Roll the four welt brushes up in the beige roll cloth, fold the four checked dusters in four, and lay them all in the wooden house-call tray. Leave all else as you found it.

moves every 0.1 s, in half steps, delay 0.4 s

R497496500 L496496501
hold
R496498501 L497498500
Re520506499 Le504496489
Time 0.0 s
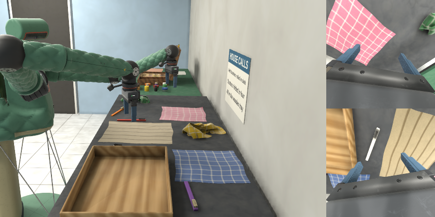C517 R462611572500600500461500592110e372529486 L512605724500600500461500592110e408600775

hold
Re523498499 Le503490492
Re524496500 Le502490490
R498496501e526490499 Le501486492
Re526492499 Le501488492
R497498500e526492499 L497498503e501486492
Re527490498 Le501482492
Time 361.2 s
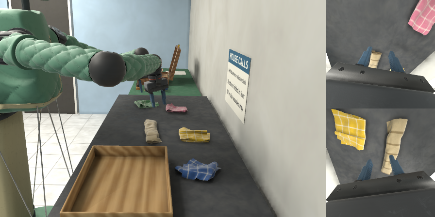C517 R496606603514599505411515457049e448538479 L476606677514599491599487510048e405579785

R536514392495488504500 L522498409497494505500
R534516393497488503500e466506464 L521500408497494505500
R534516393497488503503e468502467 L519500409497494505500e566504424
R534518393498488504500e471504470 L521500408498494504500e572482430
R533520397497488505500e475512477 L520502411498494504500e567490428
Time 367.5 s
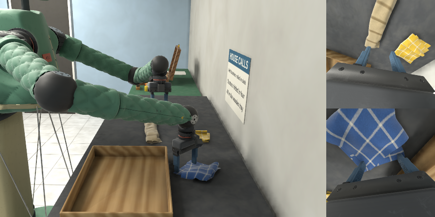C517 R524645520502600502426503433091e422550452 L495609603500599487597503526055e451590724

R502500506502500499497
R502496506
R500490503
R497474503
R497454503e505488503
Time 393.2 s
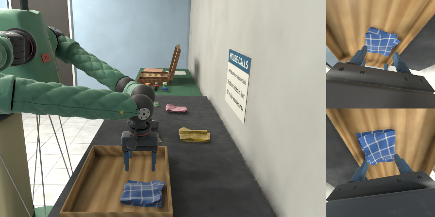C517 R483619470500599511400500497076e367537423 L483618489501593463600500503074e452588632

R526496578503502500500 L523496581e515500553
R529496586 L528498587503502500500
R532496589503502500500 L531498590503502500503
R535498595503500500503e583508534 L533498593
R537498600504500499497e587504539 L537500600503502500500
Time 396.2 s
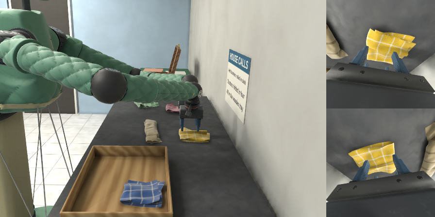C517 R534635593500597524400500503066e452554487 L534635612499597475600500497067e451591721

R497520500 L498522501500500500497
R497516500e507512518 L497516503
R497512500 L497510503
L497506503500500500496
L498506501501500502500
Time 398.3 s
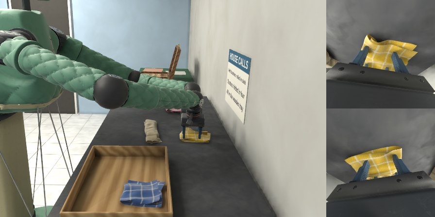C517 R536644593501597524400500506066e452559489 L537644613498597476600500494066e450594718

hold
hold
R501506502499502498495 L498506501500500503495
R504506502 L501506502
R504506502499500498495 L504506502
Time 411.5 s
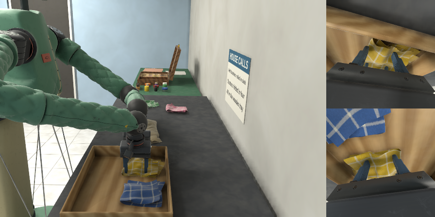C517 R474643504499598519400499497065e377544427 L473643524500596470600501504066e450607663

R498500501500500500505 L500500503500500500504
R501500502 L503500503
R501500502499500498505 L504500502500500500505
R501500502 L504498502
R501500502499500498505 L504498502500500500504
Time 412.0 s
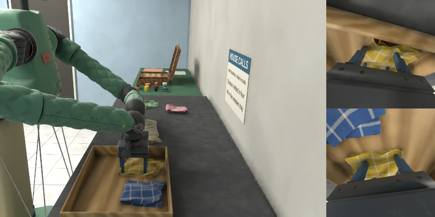C517 R473643505499598519400500497079e377544426 L471643524501596470600500503079e449607664

R504500502 L505500503
R501500502500500497500 L504498502502500499500
R500496503 L503496503
R498490501500500500500 L501488502
R498472501 L500470503498498501500
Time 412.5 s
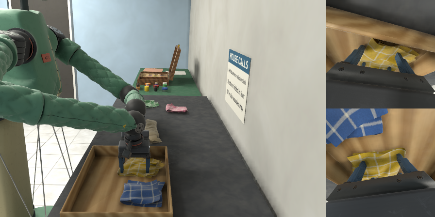C517 R474643505500598518400501497088e377544427 L473643524501595470600500503088e450607664

R498450501 L498450501e512478490
R497438503 L497440503
R498438504500500500500 L496438501
R495440504 L497440503
R500444503 L498444501501500502500
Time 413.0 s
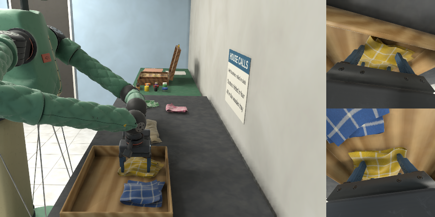C517 R474640504500598519400501497088e376543426 L474640524502596471600500504088e451604663

R500462503 L498464501
L498484501
hold
R498498501
hold
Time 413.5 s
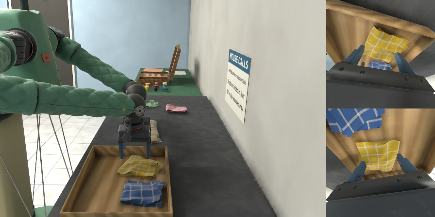C517 R474625505500598519400501497088e373540425 L473625524501596471600500504088e454599662

hold
R501486513500500500503 L502486514500502500503
R505474527501500502496 L505476527500502500496
R510464545 L511464543
R512460553e547492515 L513462552500500500495
R514458562501500502500e550492515 L517458562
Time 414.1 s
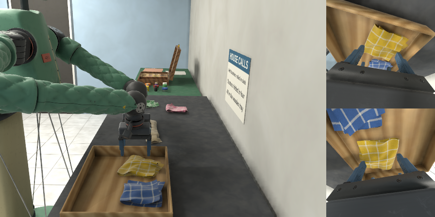C517 R474625505500598519400501497088e373540425 L473625524501596471600500504088e455598663

R515458566501500502496 L517460565502502499496
R514468568 L515468566
R515472569502500499500 L517474568503502500495
R515480572 L516482571
R513486573503500500497 L516486573
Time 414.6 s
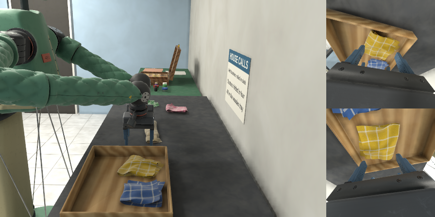C517 R478616517499598520400499497080e383538428 L477616536501596471600500503086e457595674

R514490578e569504533 L516492579
R517490581 L517492581501502502497
R518490588502502499500 L518492585
R516492589502502499497 L519490589503500500500
R516492589503500500507e576510551 L516492592
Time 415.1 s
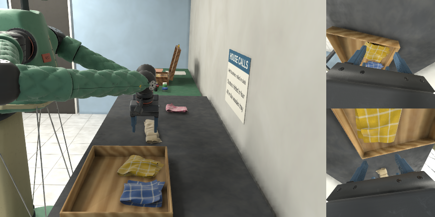C517 R482611535499598521400499497077e398539434 L482611554501596472600500502078e457594690

R519492595e582508558 L519492595502500499497
R519492598e582504561 L520494599
R518494601500502500496 L521494601501502502500
R518492601502502499500 L520492599e481484575
R518494601502500499495 L520494599503500500497
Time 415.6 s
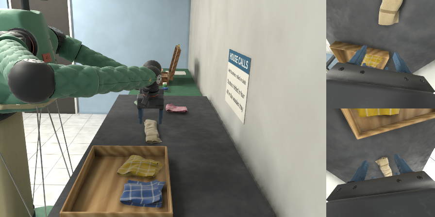C517 R487610558499597523400499498074e416540446 L487610577500596474600500501072e454592710

R518494601 L518496603
R518494603e575510583 L518496603
R520496602502502499500e571504584 L520496602
R518496603502502499497 L521494604500502500497
R518496601502500499507 L518498601
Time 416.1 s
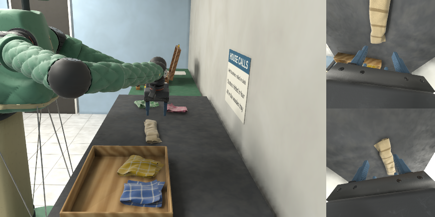C517 R493609584499597523400499499069e435542463 L493609603500597475600500501069e447589732

R518496601 L520498599
R520498599500500500500e555512590 L522498598
R520500602500502500500e555506600 L521500601
R521502604e550510600 L521504604
R521506609502502499503e547516605 L522506611502500499503
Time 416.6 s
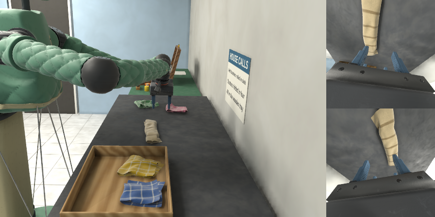C517 R499609610499597524400499499066e451543483 L499609630500597475600500500066e437585751

R521508609e542518609 L524508609
R522510611502500499495e539518615 L524510609
R522514611 L524514609500502500495
R521516606 L522516608
R521514601500502500500 L523516602
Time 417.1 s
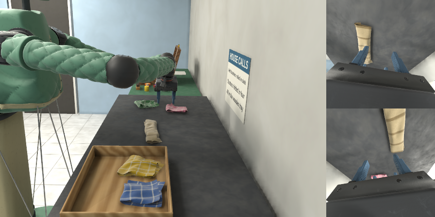C517 R505610638499597524400499500069e464544509 L505610657500597475600500500069e425581768

R521516601e517520617 L523516602
R518516591e511518607 L518516591
R515516585e506520601 L515516585
R513518573e502522594 L515518575
R511518567500502497500 L512518566
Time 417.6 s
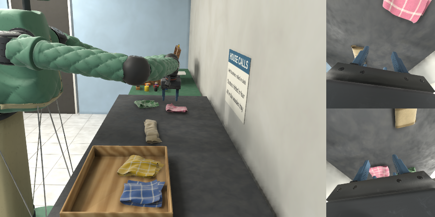C517 R511615667498597524400498501064e470548537 L512615686500597475600500499064e413577780

R510518557 L510518560
R508520554 L509518556502502499500
R508520552 L508522552
R505522551 L508522552
R504524547e488522574 L505524549e500502500
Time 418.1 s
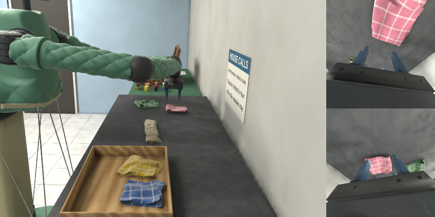C517 R515620688499597523400499501064e471551558 L516620707500597475600500499064e406575785

R504526541e488520571 L506524543500500500500
R505524536 L505526536
R502528530 L504528529
R501528520502502499500 L501528520
R501528513 L501528513
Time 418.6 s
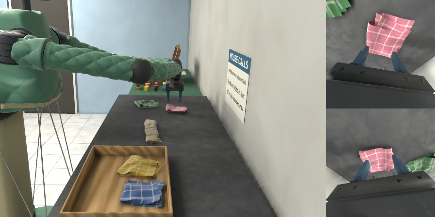C517 R517627702499597523400499501064e469555573 L519627721500597475600500498064e403575787

R498528504 L498530504
R497530500 L499530498
R497530497 L499530498
R496530498 L499530498
R496526498e491520532 L497526497
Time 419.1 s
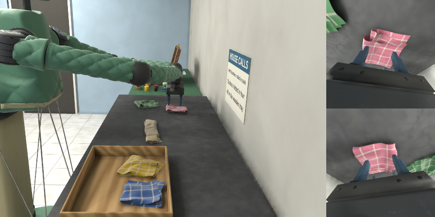C517 R519635708500597524400499502064e467560580 L520636728499597475600500498064e402577787

R499520498500500500497 L497520497
R499514498500500500496 L499514498
R497512497500500500509 L497512500
L497510500502500499497
L499510498502500499490
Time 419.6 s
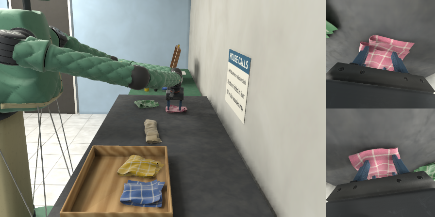C517 R518644708500597524400499502064e466564581 L520644728499597475600500498064e402580786

R499506498
L500510500500500500509
hold
hold
hold
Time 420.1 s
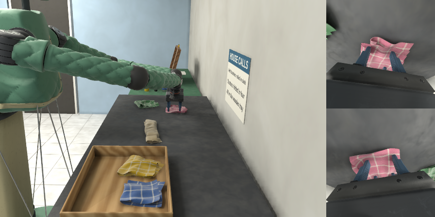C517 R518645708500597524400500502063e466565582 L520645727499597475600500498054e402580785

R500506497500500500495 L499510498502500499495
R503506497 L502510499
R506506498 L504508499
R506506498500500500495 L506510498499500498495
R505506496 L506510498
R503506497500500500495 L503508497502500499495
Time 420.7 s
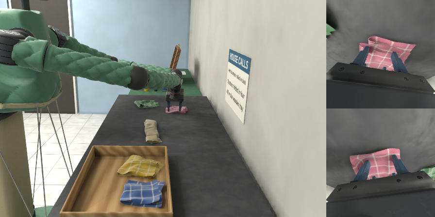C517 R519645708500597524400500502063e466565582 L520645728499597475600501498063e403580785

R506506498 L503510497
R505506496500500500495 L505510496502500499495
R505506496 L505508496
R505506496500500500495 L503508497500500497495
R506506495 L504510499
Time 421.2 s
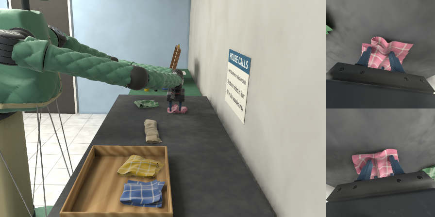C517 R520645709500597524400499502049e465565583 L522645728499597475600501498049e404581784

R506506495500500500495 L504510499499500498495
R506506495 L506510498
R505506496499502498495 L504510499502500499495
R505506496 L504510499
R505506496500500500495 L504510499502500499495
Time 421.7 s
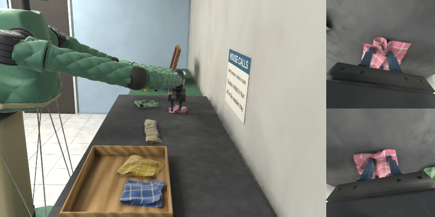C517 R522645708500597524400499502036e465565584 L523645728499597475600500498036e405581783

R506506498 L504510499
R507506496500500500495 L503510497502500499495
R505506496 L504510499
R505506496499500498495 L504510499499500498495
R505506496 L506510498
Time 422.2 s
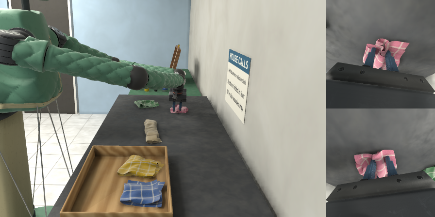C517 R523645708499597524400499502029e465566585 L525645727499597475600501498028e406581782

R505506496499500498495 L504510499502500499495
R503506497
R502506496500500500495 L500510497
L500510497502500499495
R499506496502500499495
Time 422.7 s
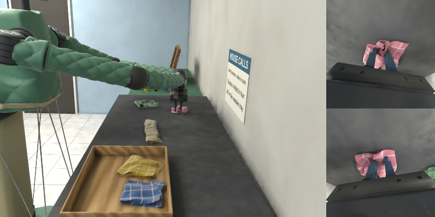C517 R525645708500597524400499502018e465566586 L527645727499597475600501498022e407582782

L499510498
R499506496499500498495
L499510498499500498495
hold
L499510498502500499505
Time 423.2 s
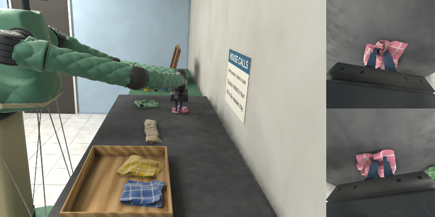C517 R525645708499597525400499502015e465566586 L527645727499597476600501497021e408582781

L499510498502500499500
L497508497502500499505
R500498497 L497500497
R500488497 L497492500500500500505
R497474497500500500505 L497478500500500500505
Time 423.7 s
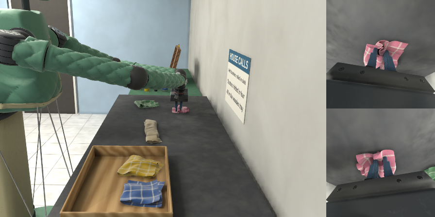C517 R525645708500597524400499502015e465566586 L527645727499597475600500497019e408582781

R495460497e501484513 L496462498500500500505e511486498
R495452497 L495450497502500499505
R496448495502500499505 L495446497502500499505
R494446490 L493446492500500500500
R494444484500500500500 L495444485498500501505
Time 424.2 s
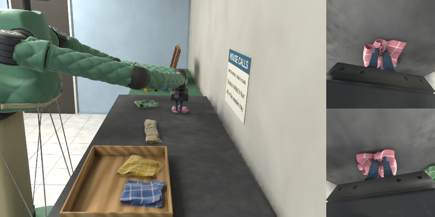C517 R526642708499597524400499502014e466563584 L527643728499597475600500497011e407580783

R492440478e506476495 L493438477
R489440472e508476491 L489438472
R489442472e506478489 L488444474
R489456478 L489458478
R492476488 L492476488500500500500
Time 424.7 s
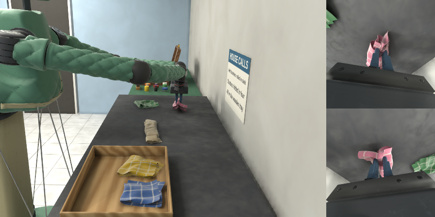C517 R525629706500597524400500502014e468556579 L526629726499597475600500497010e408575784

hold
R497498500
hold
hold
hold
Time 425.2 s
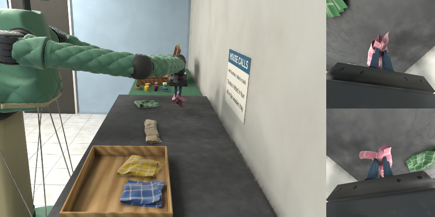C517 R523619702500597524400499502014e470551573 L524619721499597475600500497010e408573785

R496496495 L498496494
R498496494 L498496494
R498496494 L498496494
hold
hold
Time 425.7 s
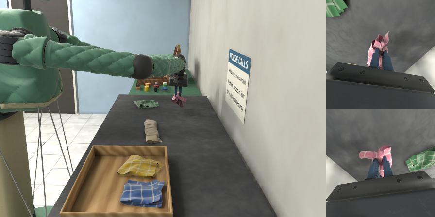C517 R523619702500597524400499502014e470551573 L524619721499597475600500497010e408573785

hold
hold
R494488478 L494488478
R493480458 L491478460
R492472436 L489470438
R488468425e505490445 L488466425
